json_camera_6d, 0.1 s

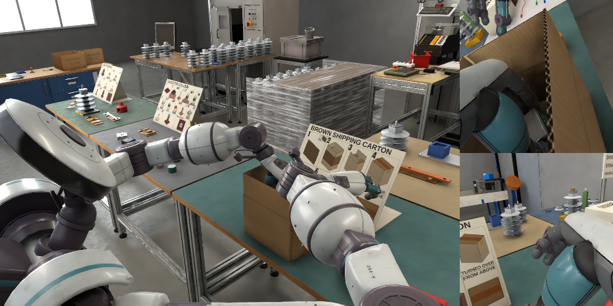R 347 121 1062, 34 42 84, 94 -21 -28, 76, tips 21 10 153, 34 106 155, 9 107 154. L 174 172 1222, 6 91 41, -84 -18 52, 49, tips 21 -24 153, 30 -94 155, 5 -94 155. Base. Camera 796, -5 -91 -41
{"right": {"position": [0.347, 0.121, 1.062], "rotation": [-0.064, -0.882, 0.466, 0.937, -0.214, -0.276], "gripper": 0.076, "thumb": [0.021, 0.010, 0.153], "index": [0.034, 0.106, 0.155], "middle": [0.009, 0.107, 0.154]}, "left": {"position": [0.174, 0.172, 1.222], "rotation": [-0.542, 0.373, -0.753, -0.838, -0.178, 0.515], "gripper": 0.049, "thumb": [0.021, -0.024, 0.153], "index": [0.030, -0.094, 0.155], "middle": [0.005, -0.094, 0.155]}, "base": [0.000, 0.000, 0.000]}

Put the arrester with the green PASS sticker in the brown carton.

{"right": {"position": [0.347, 0.121, 1.062], "rotation": [-0.064, -0.882, 0.466, 0.937, -0.214, -0.276], "gripper": 0.076, "thumb": [0.021, 0.010, 0.153], "index": [0.034, 0.106, 0.155], "middle": [0.009, 0.107, 0.155]}, "left": {"position": [0.174, 0.173, 1.222], "rotation": [-0.542, 0.373, -0.753, -0.838, -0.180, 0.515], "gripper": 0.060, "thumb": [0.021, -0.018, 0.153], "index": [0.030, -0.099, 0.155], "middle": [0.005, -0.098, 0.155]}, "base": [0.000, 0.000, 0.000]}
